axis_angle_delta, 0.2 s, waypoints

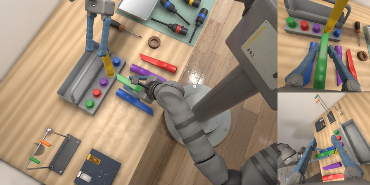R 562 -301 1108, 48 62 -62, 41 -78 -47, 54. L 484 -204 906, 31 -63 -71, -83 -54 11, 29. Camera 600 83 1775, -14 -26 -96, -89 45 1

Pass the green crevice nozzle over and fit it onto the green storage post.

right position: -4.5 2.3 -1.0; rotation: 0.79 0.48 -0.38 8.9
left position: 3.6 0.4 5.0; rotation: -0.96 0.02 -0.28 12.4; gripper: 0.0
